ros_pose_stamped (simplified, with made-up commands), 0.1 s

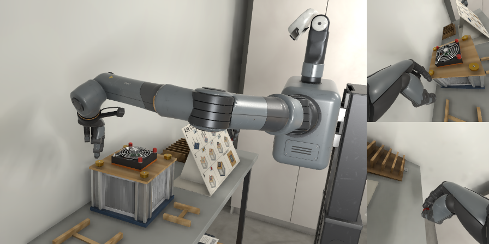R 397 -615 76, 1 0 -100, 82 -57 0, 5, tips 17 35 124, 24 55 124, 6 58 125, -13 41 58. L 640 319 282, 0 0 -100, -50 87 0, 19, tips 17 -21 124, 26 -71 126, 6 -44 75, -13 -41 66. Base. Camera 61 1182 697, 32 -90 -29, -94 -35 6
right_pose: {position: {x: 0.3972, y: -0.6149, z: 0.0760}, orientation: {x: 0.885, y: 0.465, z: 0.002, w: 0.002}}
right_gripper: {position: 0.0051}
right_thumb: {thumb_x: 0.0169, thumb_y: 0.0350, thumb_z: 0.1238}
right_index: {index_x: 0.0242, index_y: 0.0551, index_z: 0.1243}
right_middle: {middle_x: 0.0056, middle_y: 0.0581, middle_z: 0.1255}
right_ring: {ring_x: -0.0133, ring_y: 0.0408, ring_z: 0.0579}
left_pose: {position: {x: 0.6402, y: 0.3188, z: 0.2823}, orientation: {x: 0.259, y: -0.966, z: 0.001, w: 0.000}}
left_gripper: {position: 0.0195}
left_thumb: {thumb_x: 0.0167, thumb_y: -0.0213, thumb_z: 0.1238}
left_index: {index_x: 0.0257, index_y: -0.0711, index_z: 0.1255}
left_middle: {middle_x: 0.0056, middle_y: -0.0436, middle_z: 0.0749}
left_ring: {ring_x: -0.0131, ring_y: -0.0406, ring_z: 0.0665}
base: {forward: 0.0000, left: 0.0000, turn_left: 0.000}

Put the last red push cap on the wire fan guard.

right_pose: {position: {x: 0.3973, y: -0.6149, z: 0.1289}, orientation: {x: 0.885, y: 0.465, z: 0.001, w: 0.000}}
right_gripper: {position: 0.0000}
right_thumb: {thumb_x: 0.0183, thumb_y: 0.0507, thumb_z: 0.1188}
right_index: {index_x: 0.0242, index_y: 0.0491, index_z: 0.1220}
right_middle: {middle_x: 0.0056, middle_y: 0.0499, middle_z: 0.1219}
right_ring: {ring_x: -0.0133, ring_y: 0.0416, ring_z: 0.0567}
left_pose: {position: {x: 0.6401, y: 0.3189, z: 0.2823}, orientation: {x: 0.259, y: -0.966, z: 0.001, w: 0.000}}
left_gripper: {position: 0.0196}
left_thumb: {thumb_x: 0.0174, thumb_y: -0.0211, thumb_z: 0.1237}
left_index: {index_x: 0.0260, index_y: -0.0711, index_z: 0.1255}
left_middle: {middle_x: 0.0056, middle_y: -0.0436, middle_z: 0.0742}
left_ring: {ring_x: -0.0132, ring_y: -0.0406, ring_z: 0.0666}
